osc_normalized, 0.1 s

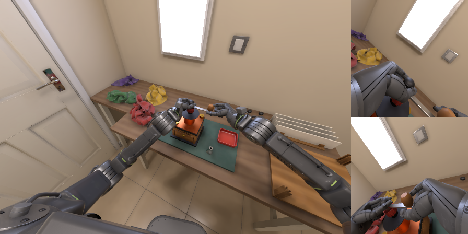R 548 -67 229, 26 90 -36, 96 -28 0, 17, tips 12 18 105, 13 60 106, 5 36 62, -8 34 56, -18 33 50. L 583 8 228, 51 -83 -22, -85 -53 0, 3, tips 14 -28 103, 14 -47 103, 5 -41 54, -9 -36 47, -19 -35 43. Base. Camera 134 14 573, 70 13 -70, 18 -98 0

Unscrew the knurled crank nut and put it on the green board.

[0.000, 0.000, 0.000, 0.000, 0.000, 0.000, 0.57, 0.000, 0.000, 0.000, 0.000, 0.000, 0.000, 0.000, 0.000, 0.000, 0.000, 0.000, 0.000, 0.000, 0.000, 0.000, -0.004, 0.002, 0.002, 0.000, 0.000, 0.000, 0.91, 0.000, 0.000, 0.000, 0.000, 0.000, 0.000, 0.000, 0.000, 0.000, 0.000, 0.000, 0.000, 0.000, 0.000, 0.000, 0.000, 0.000, 0.000]
